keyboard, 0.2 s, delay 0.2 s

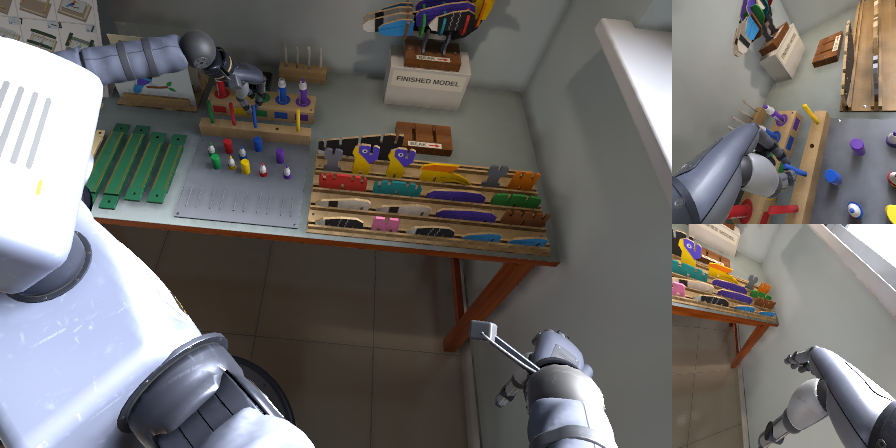R 324 655 184, 0 100 0, 69 0 72, 96, tips 15 -12 123, 21 106 124, 4 106 125, -13 107 122, -28 104 102. L -157 762 851, 0 100 0, -76 0 -65, 1, tips 15 -35 124, 16 -57 126, 6 -44 74, -10 -40 66, -21 -39 60. Base. Camera 1649, 5 83 55, 100 -6 0

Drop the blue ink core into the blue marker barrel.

L> r10 x1 thumb 1 -2 -2 index 0 1 -1 middle 0 0 -3 ring 0 0 -3 little -1 0 -1
